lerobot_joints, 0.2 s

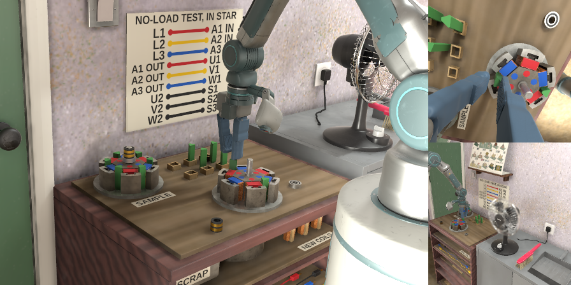R joints 17 40 108 0 32 -97, 535 -151 111, 0 0 -100, -99 17 0, 19. Torso joints 304. Camera -204 929 604, 56 -75 -34, -79 -61 6
{"j1.pos": 16.6, "j2.pos": 39.9, "j3.pos": 107.9, "j4.pos": -0.2, "j5.pos": 32.2, "j6.pos": -96.9, "grip.pos": 21, "t1.pos": 304.5}

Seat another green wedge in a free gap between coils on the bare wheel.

{"j1.pos": 16.6, "j2.pos": 40.9, "j3.pos": 107.8, "j4.pos": -0.2, "j5.pos": 31.2, "j6.pos": -97.0, "grip.pos": 21, "t1.pos": 304.4}
